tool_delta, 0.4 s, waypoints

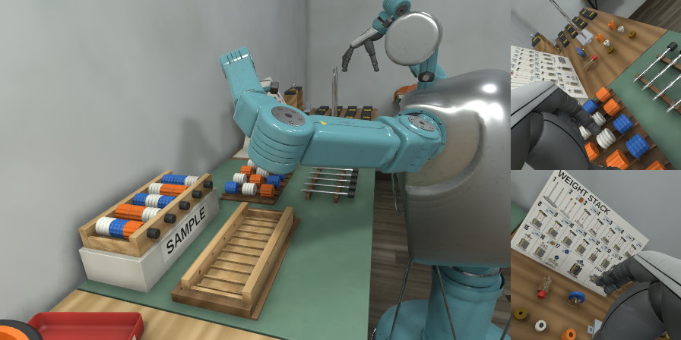R 372 130 1247, 0 100 0, -80 0 60, 96, tips 15 -12 123, 21 106 124, 4 106 125. L 7 252 871, 1 100 0, -33 0 -94, 28, tips 15 -17 124, 15 -77 126, 6 -43 75. Base. Camera 447, -3 37 93, 100 7 0

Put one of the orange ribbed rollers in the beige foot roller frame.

R500500500 L500502655501499501499t500499500i500500500m500500500
